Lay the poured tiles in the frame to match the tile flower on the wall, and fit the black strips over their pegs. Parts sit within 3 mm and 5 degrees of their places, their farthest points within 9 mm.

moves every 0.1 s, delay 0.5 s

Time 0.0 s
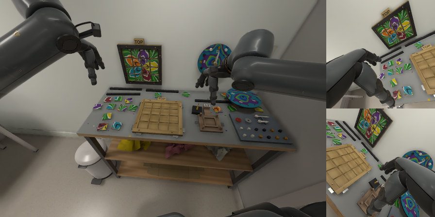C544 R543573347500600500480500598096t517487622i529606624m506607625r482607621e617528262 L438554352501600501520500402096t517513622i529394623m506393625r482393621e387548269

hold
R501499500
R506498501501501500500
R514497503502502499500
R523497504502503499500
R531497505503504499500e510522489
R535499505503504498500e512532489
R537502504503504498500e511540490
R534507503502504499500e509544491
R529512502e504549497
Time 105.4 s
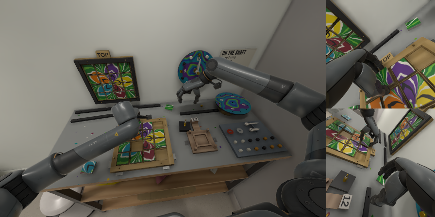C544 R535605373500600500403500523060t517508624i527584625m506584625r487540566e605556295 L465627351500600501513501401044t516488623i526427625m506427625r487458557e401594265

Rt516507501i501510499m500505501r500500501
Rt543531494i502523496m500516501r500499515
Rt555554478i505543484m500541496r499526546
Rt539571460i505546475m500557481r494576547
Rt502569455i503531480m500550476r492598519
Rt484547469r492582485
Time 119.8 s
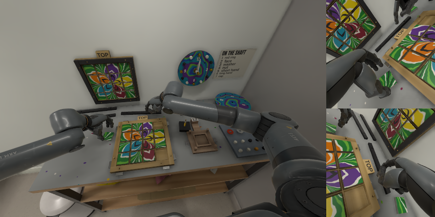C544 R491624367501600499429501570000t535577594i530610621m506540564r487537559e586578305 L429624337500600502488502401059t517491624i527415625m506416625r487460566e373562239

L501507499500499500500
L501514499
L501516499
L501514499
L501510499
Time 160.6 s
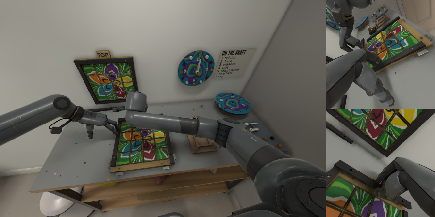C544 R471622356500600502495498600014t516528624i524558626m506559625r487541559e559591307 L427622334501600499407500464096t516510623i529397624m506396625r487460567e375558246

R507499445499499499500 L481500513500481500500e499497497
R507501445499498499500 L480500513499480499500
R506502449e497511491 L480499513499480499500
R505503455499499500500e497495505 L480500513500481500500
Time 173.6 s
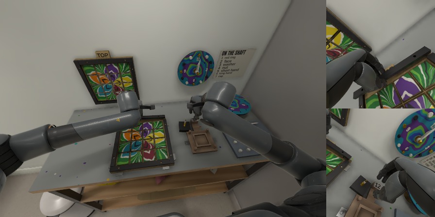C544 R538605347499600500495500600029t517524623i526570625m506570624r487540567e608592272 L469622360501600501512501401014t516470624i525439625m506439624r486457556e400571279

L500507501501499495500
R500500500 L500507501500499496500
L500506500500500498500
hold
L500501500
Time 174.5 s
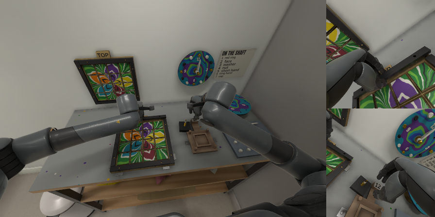C544 R538605347499600500495500600029t517524623i526570625m506570624r487540567e608592272 L470625361506600501512501401014t516470624i525439625m506439624r486457556e399573277

L499503500
L499503500
L500504499
L500505499
L500504500
hold
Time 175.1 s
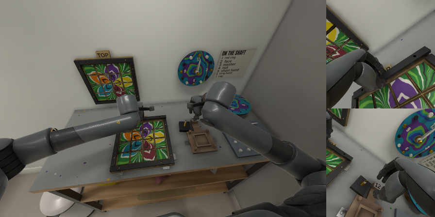C544 R538605347499600500495500600029t517524623i526570625m506570624r487540567e608592272 L470625361506600502512501401014t516470624i525439625m506439624r486457556e399573277

hold
L500500503500498500500
L499500505500497500500
L499501505
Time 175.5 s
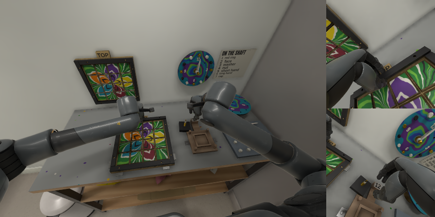C544 R538605347499600500495500600029t517524623i526570625m506570624r487540567e608592272 L470627361506600501512501401014t516470624i525439625m506439624r486457556e399574277

L499502505
L499503504t503486497m500502499
L499504503i500504499
L499505503i500503499
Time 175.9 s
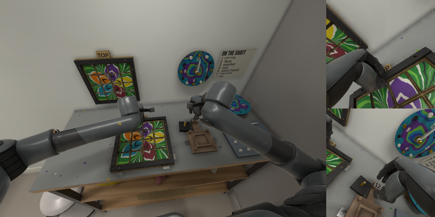C544 R538605347499600500495500600029t517524623i526570625m506570624r487540567e608592272 L470628362506600501514500401014t516471624i525441625m506440624r486457556e400574278

hold
hold
hold
hold
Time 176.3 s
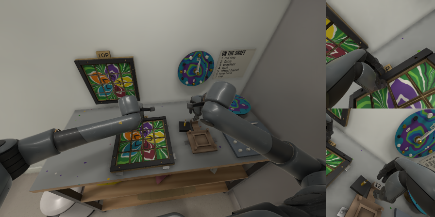C544 R538605347499600501495499600029t517524623i526570625m506570624r487540567e608592273 L470628362506600501515500401014t515472624i524442624m506441624r486457556e400575278

Lm500501500
hold
hold
hold
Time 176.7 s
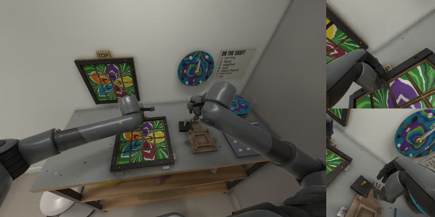C544 R538605347499600501495499600029t517524623i526570625m506570624r487540567e608592273 L470628362506600501515500401014t515473624i524442624m506441623r486457556e400575278

hold
hold
Lt504485496
hold
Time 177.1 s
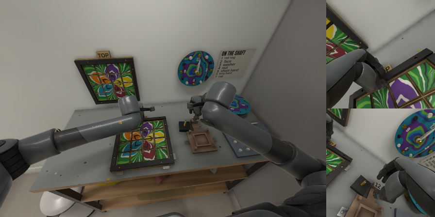C544 R538605347499600501495499600029t517524623i526570625m506570624r487540567e608592273 L470628362506600501515500401014t515472624i524442624m506441624r486457556e400575278

hold
hold
hold
hold
hold
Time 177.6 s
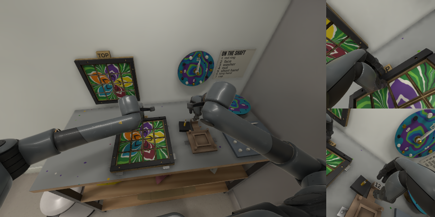C544 R538605347499600501495499600029t517524623i526570625m506570624r487540567e608592273 L470628362506600501515500401014t516472624i524442624m506441624r486457556e400575278

hold
hold
hold
hold
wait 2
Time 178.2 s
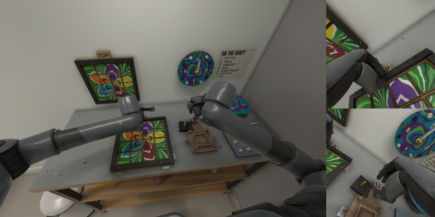C544 R538605347499600501495499600029t517524623i526570625m506570624r487540567e608592273 L470628362506600501515500401014t516472624i524442624m506441624r486457556e400575278

hold
hold
hold
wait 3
L499502505
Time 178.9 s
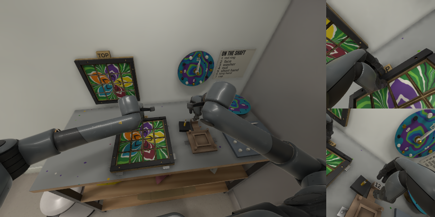C544 R538605347499600501495499600029t517524623i526570625m506570624r487540567e608592273 L470628362506600501515500401014t516472624i524442624m506441624r486457556e400575278

L500500507500501500500
hold
L500502506i500501500m500502499
L499504505t502484496i500502499
L499506505
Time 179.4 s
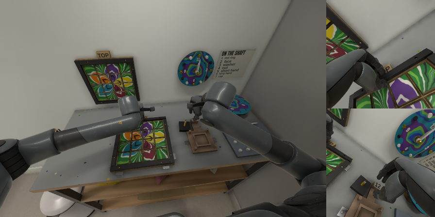C544 R538605347499600501495499600029t517524623i526570625m506570624r487540567e608592273 L470628363506600501515500401014t516472624i524442624m506441624r486457556e401575278

hold
Li500501500
hold
hold
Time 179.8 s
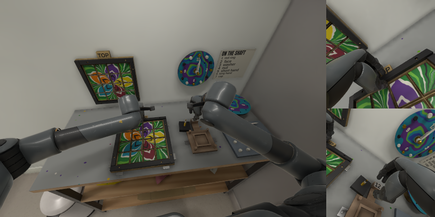C544 R538605347499600501495499600029t517524623i526570625m506570624r487540567e608592273 L470628363506600501513500401014t516474624i524444624m506443623r486457556e401575279

L499504503t502491499
L500502501t500499500i500500499
L500501500t500501500i500499500m500499500
L500501499t500502500i500498500m500498500
L501501497t500502499i500497500m500497500
L501499496500500501500t500503500i500496500m500496500
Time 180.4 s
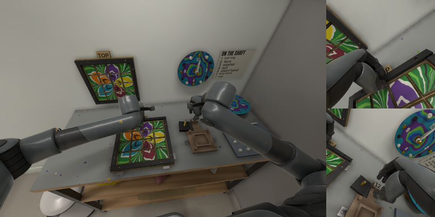C544 R538605347499600501495499600029t517524623i526570625m506570624r487540567e608592273 L470628363506600501514500401014t515474624i524445623m506443623r486457556e401575279

L500494496500500503500t501505500i501489501m500491501r500501504
R499500500 L501490494500500505500t502502500i501488501m500491501r500503506
L503493485500500504500t502498499i501491501r500502507e497492501
L504499478t501497500r500501506e493497496
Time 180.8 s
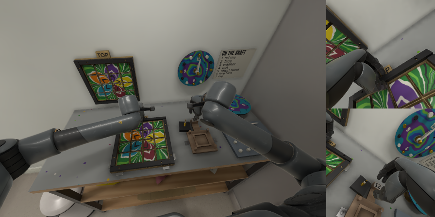C544 R538605347499600500495500600029t517524623i526570625m506570624r487540567e608592272 L470628362506600501514500401017t514476624i524443623m506441623r486457556e400575278

L501504484m500498501r500500505
L500508494
R501500500 L501506500t500499500
hold
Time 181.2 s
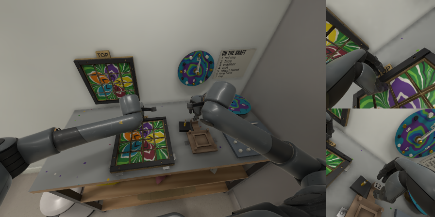C544 R538605347499600500495500600029t517524623i526570625m506570624r487540567e608592272 L471625358501600501514501401031t516479624i526431624m506432624r487460562e400573278

Li500499501
hold
Rt500496500i500503500m500503500 L500503500t500502500i500496501m500495501
Rt500491500i501509500m500509500 L499497499498501500500t500508500i501488501m500489501
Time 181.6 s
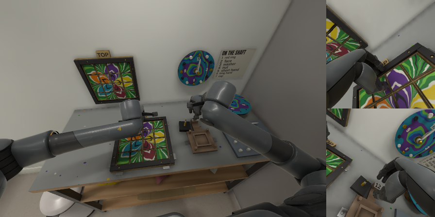C544 R538605347499600500495499600029t517524623i526570625m506570624r487540567e608592272 L471626355501600502514502401029t516477624i526431624m506431624r487460566e399573277

Rt500486500i501514500m500514500 L496490499499502500500t500513500i502481500m500481500
Rt500483500i502517500m500517500 L485484496500506500500t500517500i502479499m500481499
Rt500482500i502518500m500518500 L472482491499510500500t500518500i502483499m500483499
Rt500484500i502516500m500518500 L460481488499515500500t500519500i501488500m500485500
Rt500485499i501515499m500515500 L454481486499518499500t501517498i501491500m500487500e464472461
R499500500t500490499 L451482485500519499500t501510498e467468457
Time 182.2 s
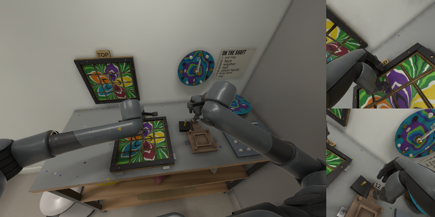C544 R538605347499600500495500600040t517519623i526575625m506575624r487540567e608592272 L471625354501600501513501401040t516481624i526424625m506424625r487460566e398572276

L451482485500519500500
R501500500i500501500 L451483484499519500500t500502500i500497500
Rt500499500 L450484485499519499500
L450486485499519499500i500498500
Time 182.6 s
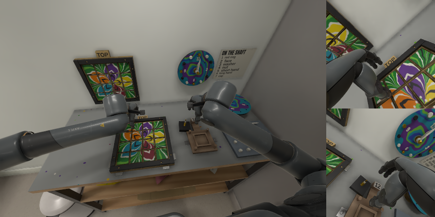C544 R538605347499600500495500600083t517498624i528597625m506597625r487540567e608592272 L457617350500600500495500400084t516503624i528403625m506402625r487460566e384563263

L451486485499518500500
L457489487499516500500
R500499500 L465493490499514500500
L479493494500509500500
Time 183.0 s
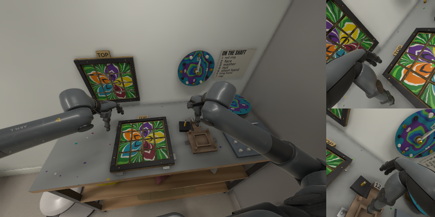C544 R538605347499600500495500600096t517490623i529604624m506604625r487540567e608592272 L436609343501600500466501406096t517510622i529397624m506396624r487460566e374550245

L493491498
L500494500
hold
hold
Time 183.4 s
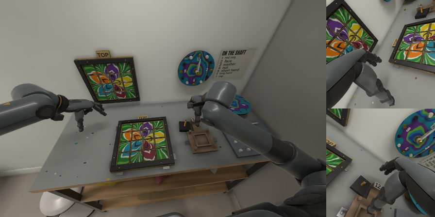C544 R538605347499600500495500600096t517490623i529604624m506604625r487540567e608592272 L416604338501600500444501417096t517510623i529397624m506396624r487460566e373542234

hold
hold
hold
hold
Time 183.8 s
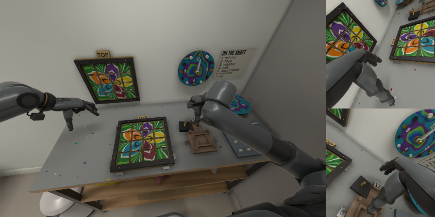C544 R538605347499600500495500600096t517490623i529604624m506604625r487540567e608592272 L412601337501600500439501420096t517510623i529397624m506396624r487460566e372541233

hold
hold
hold
hold
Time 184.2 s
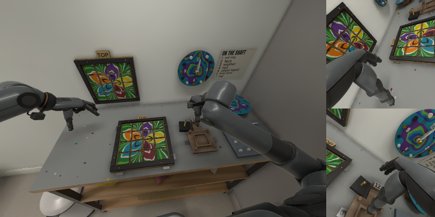C544 R538605347499600500495500600096t517490623i529604624m506604625r487540567e608592272 L412602337501600500439501420096t517510623i529397624m506396624r487460566e373541233

hold
hold
hold
hold
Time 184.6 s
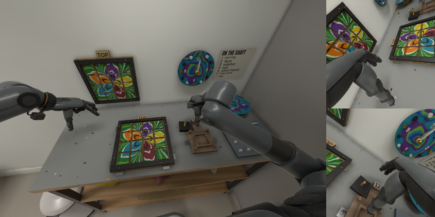C544 R538605347499600500495500600096t517490623i529604624m506604625r487540567e608592272 L412602337501600500439501420096t517510623i529397624m506396624r487460566e373541233

done
